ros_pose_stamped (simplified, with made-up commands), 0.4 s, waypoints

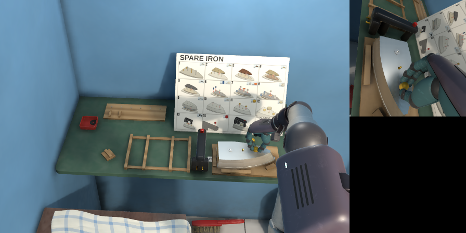R 391 -275 921, -1 0 -100, 97 24 -1, 10, tips 15 33 124, 24 58 125, 6 58 125, -10 40 59, -21 40 54. Base. Camera -202 623 2014, 56 -48 -67, -66 -75 0
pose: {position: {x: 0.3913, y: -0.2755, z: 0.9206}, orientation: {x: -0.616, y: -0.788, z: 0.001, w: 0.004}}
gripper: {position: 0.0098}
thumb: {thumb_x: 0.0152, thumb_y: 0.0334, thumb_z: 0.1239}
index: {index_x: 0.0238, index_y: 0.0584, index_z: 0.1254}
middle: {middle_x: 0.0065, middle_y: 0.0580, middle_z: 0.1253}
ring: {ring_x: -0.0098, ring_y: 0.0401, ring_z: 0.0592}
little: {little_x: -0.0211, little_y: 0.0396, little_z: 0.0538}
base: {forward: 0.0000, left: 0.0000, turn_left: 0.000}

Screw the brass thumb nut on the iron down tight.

pose: {position: {x: 0.3904, y: -0.2754, z: 0.9222}, orientation: {x: -0.853, y: -0.522, z: -0.001, w: -0.001}}
gripper: {position: 0.0000}
thumb: {thumb_x: 0.0172, thumb_y: 0.0464, thumb_z: 0.1199}
index: {index_x: 0.0223, index_y: 0.0513, index_z: 0.1231}
middle: {middle_x: 0.0056, middle_y: 0.0520, middle_z: 0.1227}
ring: {ring_x: -0.0097, ring_y: 0.0418, ring_z: 0.0558}
little: {little_x: -0.0214, little_y: 0.0415, little_z: 0.0506}
